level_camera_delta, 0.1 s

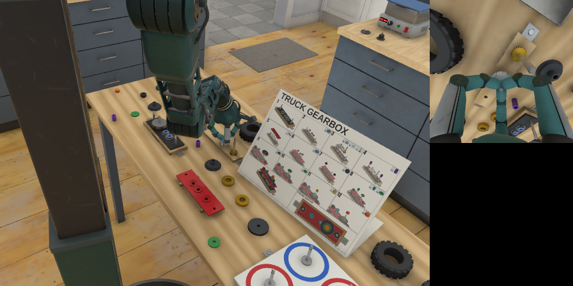R 74 804 1015, 0 100 0, -81 0 -58, 3, tips 0 -11 135, 9 5 136, -8 4 135. Base. Camera 836, 3 63 78, 100 -5 0

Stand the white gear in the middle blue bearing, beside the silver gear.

R489481502500497500497t500505497i491495493m508496494 B500500500
